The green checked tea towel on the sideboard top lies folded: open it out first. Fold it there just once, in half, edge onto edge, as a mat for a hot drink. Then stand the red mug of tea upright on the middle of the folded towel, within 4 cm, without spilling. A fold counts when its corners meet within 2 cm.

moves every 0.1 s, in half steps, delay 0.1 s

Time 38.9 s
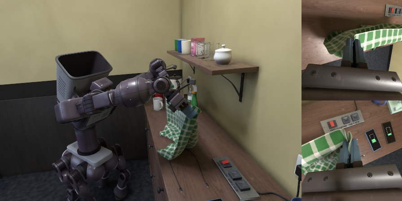C519 R539584436566568469487469406003e429577473 L529589568550576457489457410003e510584669

R451430473493500494500 L427412484482508478500
R446430476493498494500e445460474 L423412483484506479500
R438430479493498494500 L421414484484506479500
R433428481496500495500 L419418485486504482500
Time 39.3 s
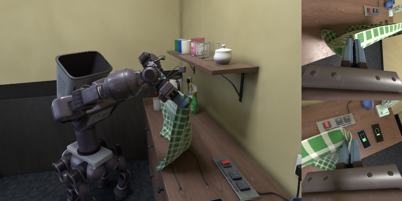C519 R528570432569564466486465407003e419570468 L514571564558561446477449417003e509580665

R425428483496500495500 L416420488487504484500
R419426485495500493500e428482466 L415422489488502483500e493456453
R417428486495498493500e433500461 L415426489491502484500e490454448
R428438485496500495500e451510467 L427438488493502488500
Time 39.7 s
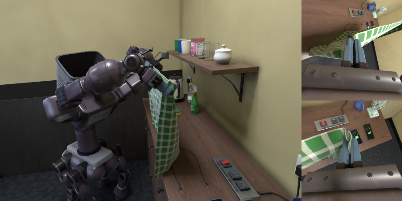C519 R513554429572560464485463408003e405564462 L497554562564548440468445423003e508571657

R444454487497500497500e467514475 L444452492493502490500
R470474496e483510486 L469472498
R490492498
hold
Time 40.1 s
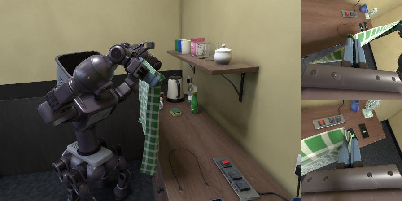C519 R502546427573558464485462409003e397566456 L487545560566542438464445425003e505564650

R504502498
hold
L498498501
hold
